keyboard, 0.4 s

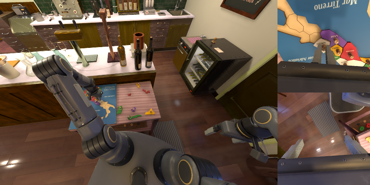R 391 479 89, 0 100 0, -96 0 28, 110. L -362 720 448, 0 100 0, -99 0 12, 10. Base. Camera 766, 0 81 59, 100 0 0

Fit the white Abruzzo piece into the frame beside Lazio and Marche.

L> a1 f7 x4
